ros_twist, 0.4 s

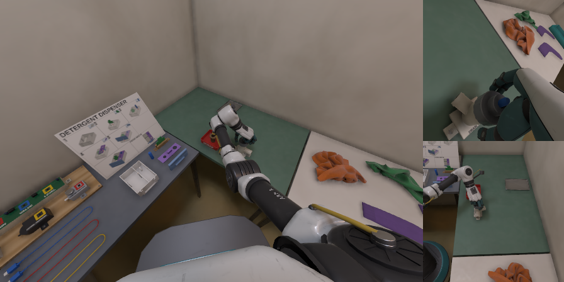R 547 -287 99, 0 0 -100, -30 -96 0, 64, tips 14 7 124, 24 86 126, 7 86 125, -10 42 58, -22 41 52. Base. Camera 71 -16 719, 63 -11 -77, -17 -98 0

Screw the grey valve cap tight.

twist: {linear: {x: 0.003, y: 0.002, z: -0.002}, angular: {x: 0.02, y: 0.00, z: 0.96}}
gripper: {position: 0.065}
thumb: {thumb_x: 0.002, thumb_y: 0.004, thumb_z: 0.000}
index: {index_x: 0.002, index_y: -0.003, index_z: 0.000}
middle: {middle_x: 0.002, middle_y: -0.003, middle_z: 0.000}
ring: {ring_x: 0.000, ring_y: -0.005, ring_z: 0.014}
little: {little_x: 0.001, little_y: -0.003, little_z: 0.010}
cmd_vel: {linear: {x: 0.000, y: 0.000}, angular: {z: 0.000}}
